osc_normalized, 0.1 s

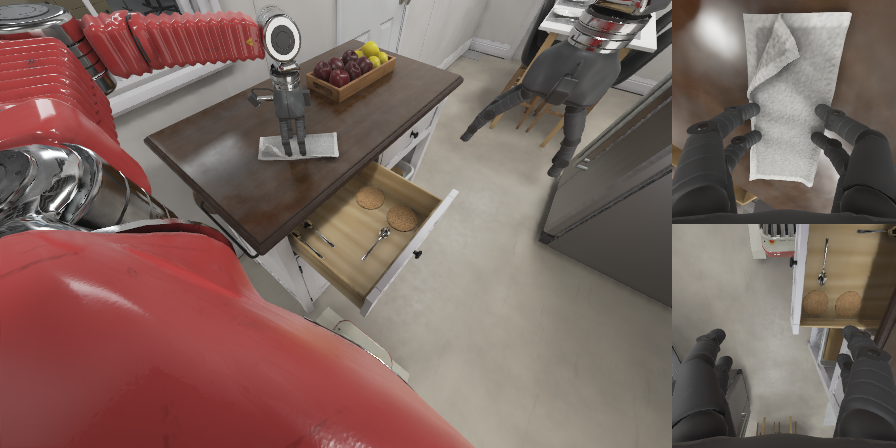R 544 1 1061, 0 0 -100, 0 100 0, 126, tips 18 -74 147, 18 74 147, -18 74 147, -18 -74 147. L 430 444 924, -2 -2 -100, 73 68 -3, 61, tips 19 42 146, 18 -35 146, -18 -35 146, -18 42 146. Camera 92 43 1321, 42 33 -84, 62 -79 0

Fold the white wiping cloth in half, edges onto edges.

[0.000, 0.000, 0.000, 0.000, 0.000, 0.000, -1.00, 0.000, 0.000, 0.000, 0.000, 0.000, 0.000, 0.000, 0.000, 0.000, 0.000, 0.000, 0.000, 0.003, -0.004, 0.032, 0.000, 0.000, 0.000, -0.30, -0.002, 0.014, 0.000, 0.000, -0.039, -0.001, 0.000, -0.028, 0.000, 0.000, 0.028, -0.006]
